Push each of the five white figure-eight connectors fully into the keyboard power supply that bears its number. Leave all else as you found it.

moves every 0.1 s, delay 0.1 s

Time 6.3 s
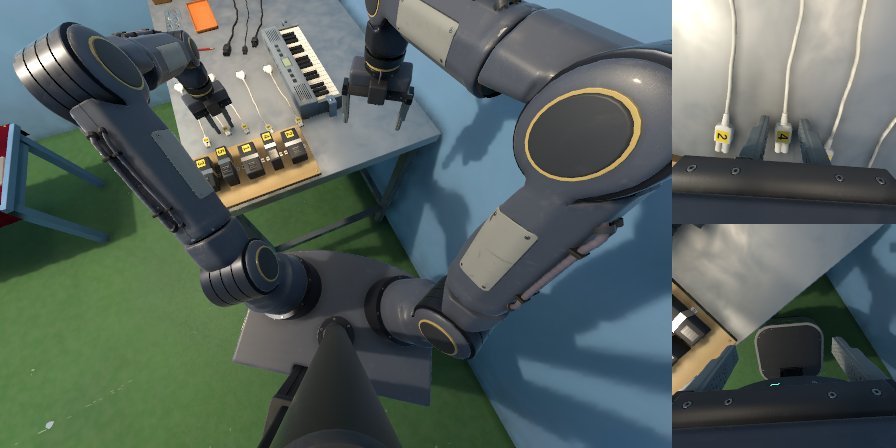C568 R518602353500600500598500482110e549531282 L407642388500600500580500560034e420550318

hold
L500499499
hold
hold
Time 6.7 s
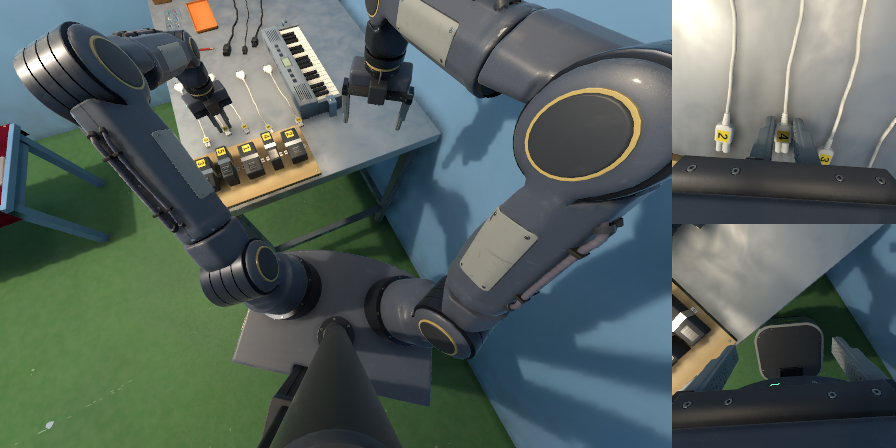C568 R518602353500600500598500482110e549531282 L407642388499600500580500560019e420550318

hold
hold
R492501502500500502460 L501495499
R482502506501499505460 L501490499500500499500
R470504511501498509460 L502483500502503496500
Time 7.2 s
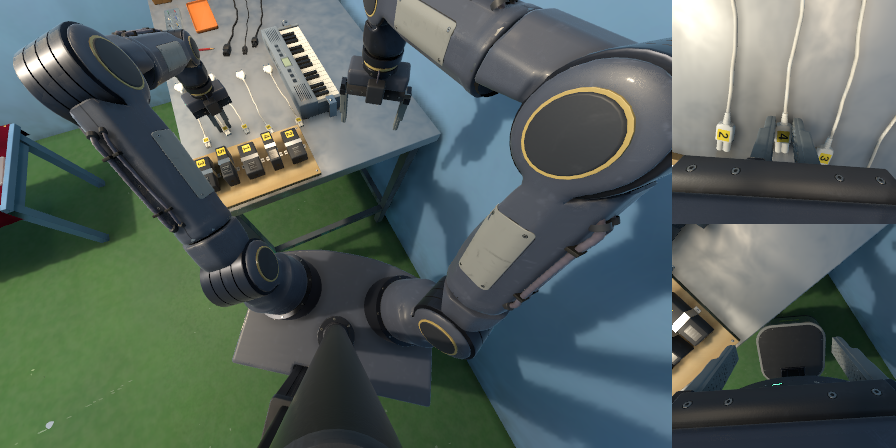C568 R515602355497600500598503482103e548532283 L407641388500600500580500560019e420550317

R460505515502498512460 L505479500503507491500
R453506518502497514460 L513476500505512485500
R451506519502497514460 L522476501506516481500
R451506519502497514460 L529479501506517480500
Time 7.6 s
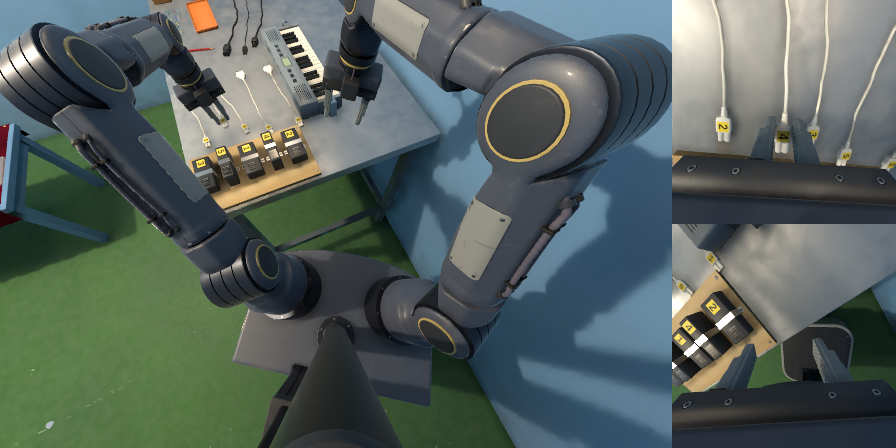C568 R497605362479598502597521486052e543536291 L412632389519598505587481546019e416548313

R450506519502497515500 L534481500507517479500
R450506519502497515500 L535483499507517479500
R451505519502498515500 L533484499506517479500
R451505519502498515500 L529486500506517479500
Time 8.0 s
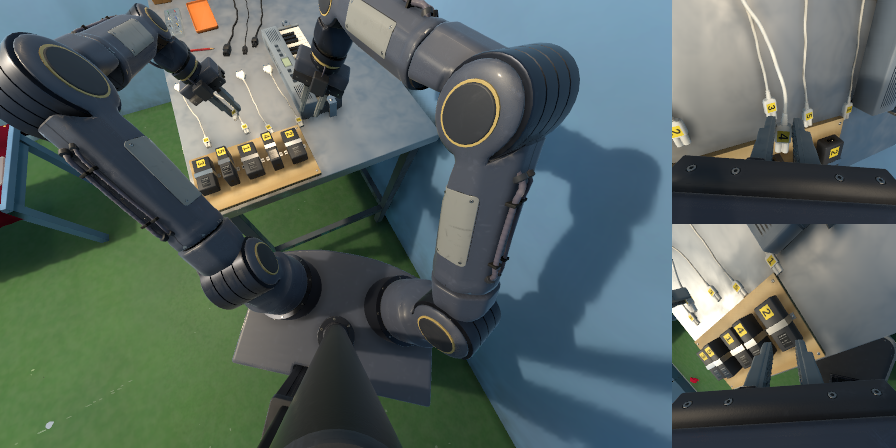C568 R475607370460592502591540491026e538544301 L426625389548587505585452521019e412550312

R450505519502497515500 L525488499507517480500
R451505519502497514500 L519491498506514483500
R451505519502497514500 L513493498504510487500
R454506516502497515500 L507495498502506493500
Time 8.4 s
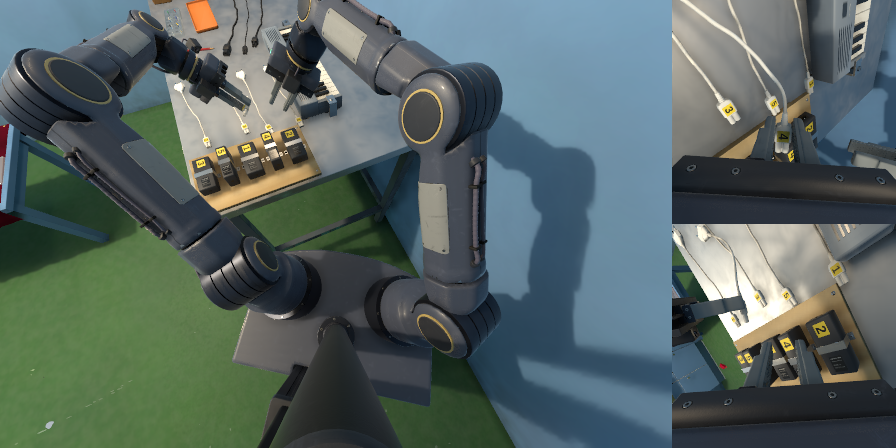C568 R454610378442582502582558495026e531556311 L434621389569573500573431500019e407556314

R458508514502498514500
R469508509502499511500
R479508504501499507500
R491504500501499504500
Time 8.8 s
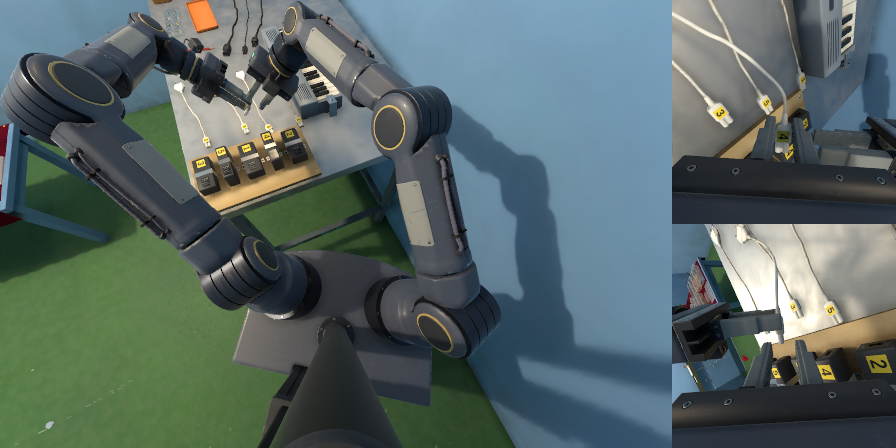C568 R440614383430572501572570498026e525567317 L435620389570571499571430498019e407557315

hold
hold
R501499499
hold
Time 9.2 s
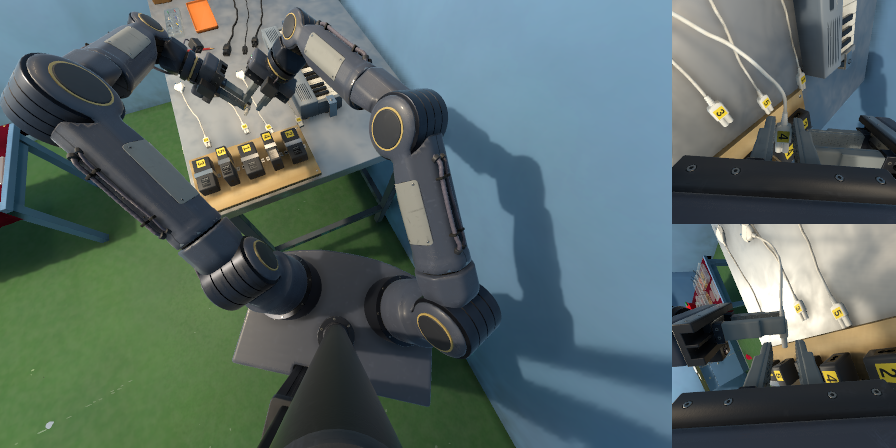C568 R440614383429571501571571499026e526567317 L435620389570571499571430498019e407557315

R497503499
R490510498
R485515498
R484516499
